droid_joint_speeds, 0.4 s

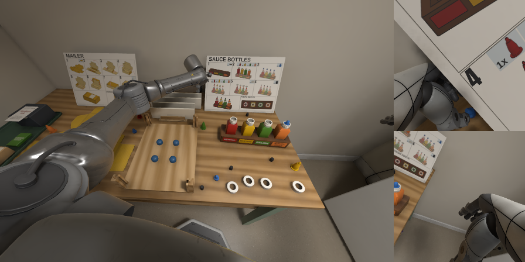R joints 52 105 -42 107 -87 59 -155, 539 -439 247, 0 0 -100, 100 0 0, 104, tips 9 -10 133, 25 112 135, 6 113 135, -11 113 131. L joints 67 39 -60 64 47 -64 53, 867 269 54, 0 0 -100, -98 -18 0, 32, tips 15 -26 134, 25 -75 135, 6 -74 135, -11 -43 71. Torso joints 694. Base. Camera 130 25 530, 62 22 -75, 33 -94 0

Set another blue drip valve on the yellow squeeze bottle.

[0.00, 0.00, 0.00, 0.00, 0.00, 0.00, 0.00, 0.00, 0.000, 0.000, 0.000, 0.000, 0.000, 0.000, 0.000, 0.000, 0.000, 0.000, 0.000, 0.000, -0.01, -0.01, 0.00, -0.01, -0.01, 0.01, 0.01, 0.70, 0.000, -0.004, 0.000, 0.000, 0.005, 0.000, 0.000, 0.003, 0.000, 0.000, 0.000, 0.000, 0.000, 0.000, 0.000, 0.000]
